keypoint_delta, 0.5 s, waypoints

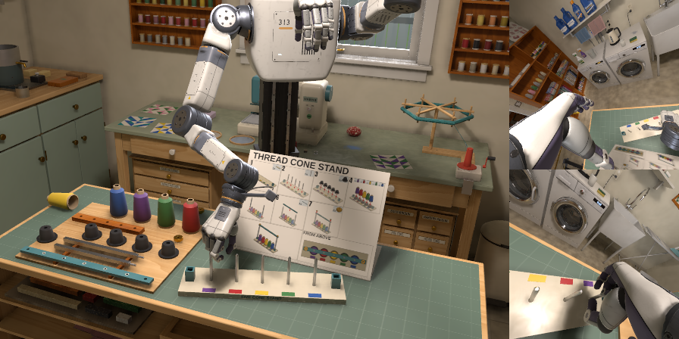R -64 753 1138, 0 100 -1, -51 0 -86, 9, tips 17 30 106, 18 65 107, 6 43 74, -10 40 66, -21 39 59. L 120 206 1220, 0 100 0, -17 0 99, 96, tips 15 12 123, 21 -106 124, 4 -106 125, -13 -107 122, -28 -104 102. Base. Camera 840, 1 40 92, 100 -2 0

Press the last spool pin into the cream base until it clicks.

R500515504498501497498500497t500501500i500500501m500500501r500500500l500499500 B500500500
